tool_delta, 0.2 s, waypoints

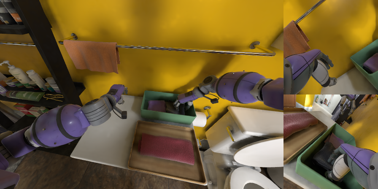R 257 493 369, 7 100 -1, -99 7 16, 29, tips 15 25 124, 24 69 126, 6 69 125, -10 40 66. L -98 372 359, 8 88 48, -14 48 -86, 36, tips 15 -21 124, 23 -73 126, 6 -73 125, -10 -40 66. Base. Head 9 45. Camera 533, 0 70 71, 100 0 0

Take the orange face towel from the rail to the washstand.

R500498500506500500500t500500500i500500500m500500500r500500500 L500500500500500500501t500500501m500501500r500499499 B500500500 E501500
